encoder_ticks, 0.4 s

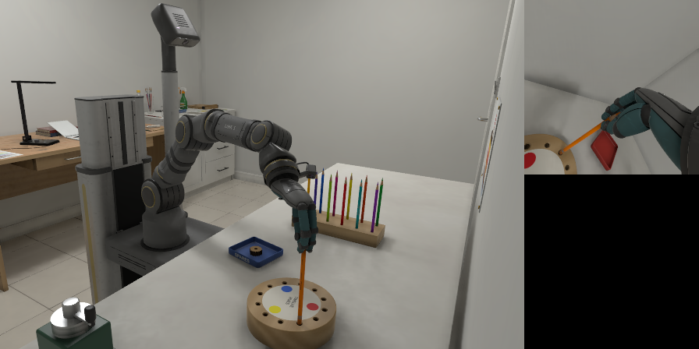R joints 5 32 -17 60 -18 40 33, 645 -220 969, 23 -21 -95, 72 -62 31, 0, tips 13 34 104, 20 46 105, 5 46 105. Torso joints 356. Base. Camera 891 -728 1252, -52 80 -28, 83 55 3
2106,2408,1852,2726,1841,2504,2429,0,13,34,104,20,46,105,5,46,105,356,0,0,2048

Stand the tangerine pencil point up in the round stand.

2101,2406,1847,2747,1836,2487,2439,0,13,37,103,20,44,105,5,45,105,356,0,0,2048
